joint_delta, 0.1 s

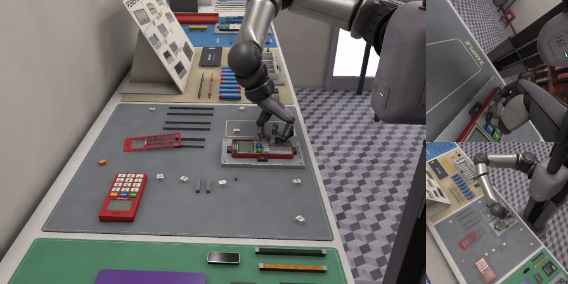R joints 104 34 68 115 125 74 68, 330 -13 23, 16 12 -98, -99 3 -15, 2, tips 15 29 91, 16 48 92, 5 37 56, -8 35 50. Torso joints 728. Base. Camera 417 764 473, 5 -86 -50, -100 -6 -1

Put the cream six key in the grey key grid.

R501505499505500500500498t501504498i500497499m500500500r500500500
